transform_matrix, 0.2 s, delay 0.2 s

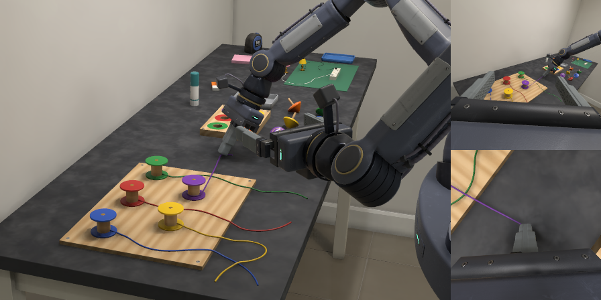R 617 -291 820, 38 28 -88, 59 -81 0, 0. L 429 241 1094, 62 -78 -7, -78 -62 3, 110. Camera 303 1277 1492, 18 -90 -39, -98 -20 2
right matrix: 0.714 0.586 0.384 0.617 0.515 -0.811 0.279 -0.291 0.475 -0.002 -0.880 0.820; gripper: 0.000
left matrix: 0.068 -0.781 0.621 0.429 -0.037 -0.624 -0.781 0.241 0.997 0.030 -0.071 1.094; gripper: 0.110

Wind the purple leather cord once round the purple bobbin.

right matrix: 0.714 0.585 0.384 0.616 0.515 -0.811 0.279 -0.291 0.474 -0.002 -0.880 0.819; gripper: 0.016
left matrix: 0.067 -0.781 0.621 0.429 -0.037 -0.624 -0.781 0.242 0.997 0.029 -0.070 1.094
